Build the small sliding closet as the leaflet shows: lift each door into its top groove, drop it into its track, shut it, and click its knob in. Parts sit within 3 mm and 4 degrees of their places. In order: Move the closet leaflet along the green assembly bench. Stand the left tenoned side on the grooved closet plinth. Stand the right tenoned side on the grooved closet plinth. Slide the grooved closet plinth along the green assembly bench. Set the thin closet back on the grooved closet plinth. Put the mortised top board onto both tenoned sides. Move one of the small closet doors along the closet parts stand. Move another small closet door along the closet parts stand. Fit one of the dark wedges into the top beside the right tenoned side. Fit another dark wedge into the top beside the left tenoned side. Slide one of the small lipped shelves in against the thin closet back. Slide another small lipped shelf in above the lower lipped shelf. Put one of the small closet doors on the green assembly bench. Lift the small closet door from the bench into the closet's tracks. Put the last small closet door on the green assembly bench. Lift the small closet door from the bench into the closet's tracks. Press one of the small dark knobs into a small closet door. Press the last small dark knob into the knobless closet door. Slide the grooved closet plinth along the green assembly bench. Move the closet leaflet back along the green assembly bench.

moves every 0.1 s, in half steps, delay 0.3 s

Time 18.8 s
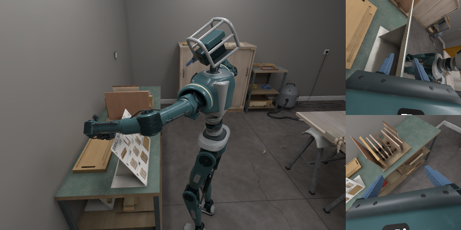C529 R534601632437571532545500589110e619617627 L429654463532561573586449504050e479598399

L501502503
hold
L500500500500500500460
L500500500500502500460
L500500500500500500460
L500500500500500500461
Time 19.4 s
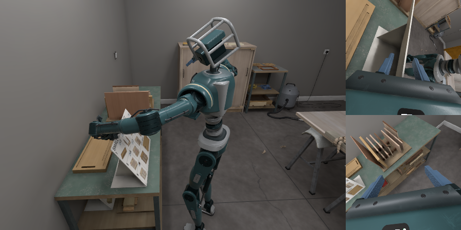C529 R534601632437571532545500589110e619617627 L431658467532561573586449504050e478598400

L500500500
hold
hold
hold
hold
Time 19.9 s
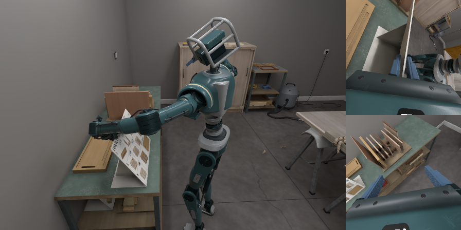C529 R534601632437571532545500589110e619617627 L431658468533561572586449504007e478597400

hold
L503484497
L508472490500496500500
L520472473500490500500
L536482454503486499500e579594448
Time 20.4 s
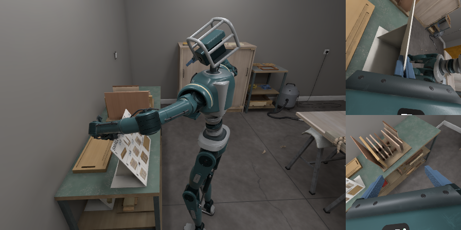C529 R534601633437571532545500589110e619617627 L431658467533561572586449504003e478597400

L549490441504480500500e604630455
L557498431504474500500e615626470
L560500430505472498500
L560500428503472497500
L557498431503472499500
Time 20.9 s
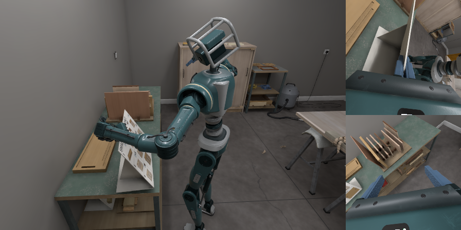C529 R534601632437571532545500589110e619617627 L440653456521563575586451517003e495617390

L556500435503472499500e600540507
L552500440503470499500e594528511
L547498443503472499500e586522516
L541498447503472499500e576518519
L535500451503472499500
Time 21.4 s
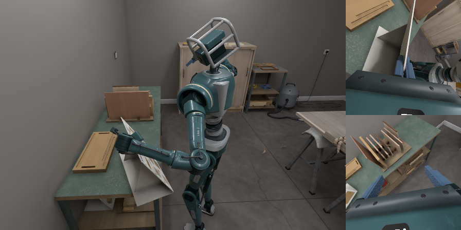C529 R534602632437571532545500589110e619617627 L455653438499562578577451540003e525637389

L530498453503470499500e556524527
L525498456503470499500e545534534
L521500461502470501500
L517500466502470501500
L513498471503470499500
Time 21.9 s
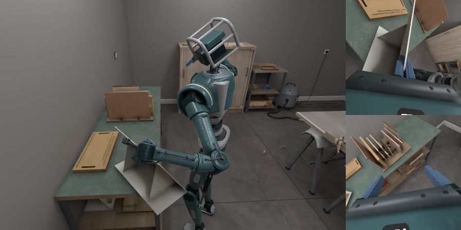C529 R534601632437571532545500589110e619617627 L465653423477562575562450560003e546643395

L510498474503472499500
L506498479502472501500e521522529
L504498482502472501500e515534535
L506498485504470500500e517528534
L505500487504470500500
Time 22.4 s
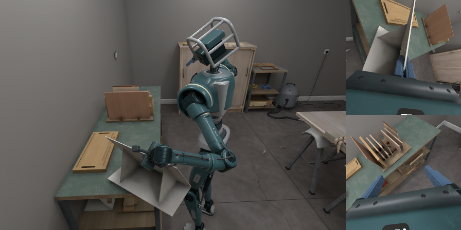C529 R534601632437571532545500589110e619617627 L469653415456562565543450576003e557648403

L503498491502472501500
L501498492502472501500
L493498495502470501500
L483498500502472501500
L471500504503472499500
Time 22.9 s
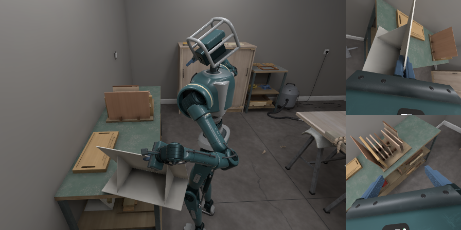C529 R534601632437571532545500589110e619617627 L470653411439561550519450584003e563654412

L461500509503472499500
L440498512502478501500
L422496514501486503500
L413498515502490501500
L418500515502492501500
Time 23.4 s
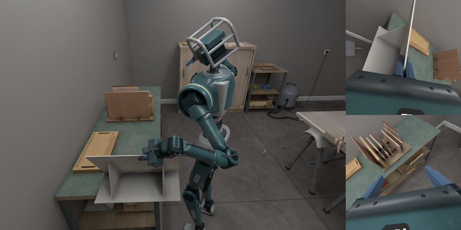C529 R534601632437571532545500589110e619617627 L462653412427561531494449586003e564656416

L441506510502494501500
L466514507
L483518505500498500500
L490518503
L494512500
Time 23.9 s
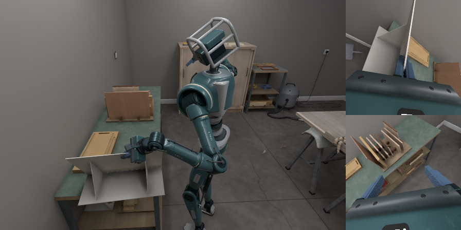C529 R534601632437571532545500589110e619617627 L442655415425561525487449585003e549658407

hold
L500500500
hold
hold
L499502502499500502537
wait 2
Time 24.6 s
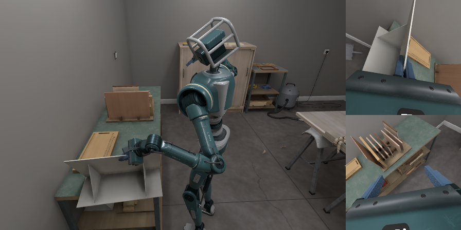C529 R534601633437571532545500589110e619617627 L440658415425561524486449585003e548659408

hold
hold
hold
hold
L501500498500500500500
